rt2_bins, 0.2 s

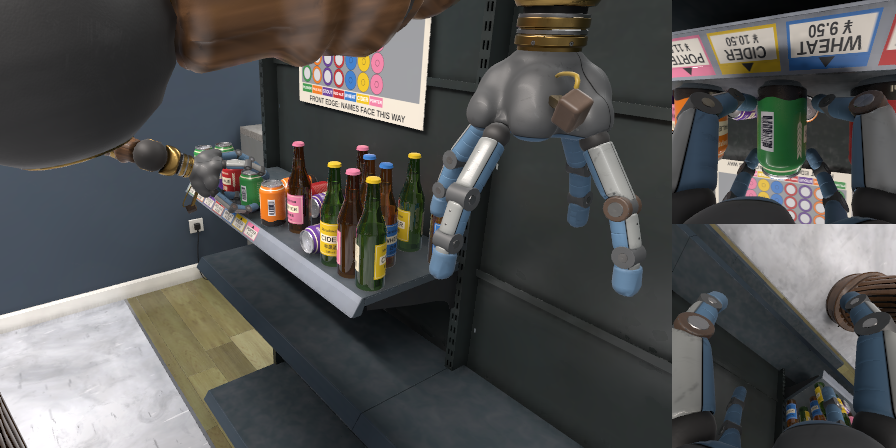R 504 -645 299, 0 0 -100, 0 100 0, 195, tips 0 -110 179, 109 0 179, 0 109 179, -109 0 179. L 650 293 70, 90 -19 -40, -14 74 -66, 108, tips 0 65 179, 64 0 179, 1 -63 178, -63 1 178. Base. Camera 81 -921 502, 53 76 -38, 82 -57 1

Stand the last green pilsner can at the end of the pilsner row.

0 128 128 128 128 128 128 0 128 128 128 128 128 128 128 128 128 128 128 128 127 128 131 135 161 129 114 128 128 128 128 128 128 127 127 128 128 128 128 128 128 128
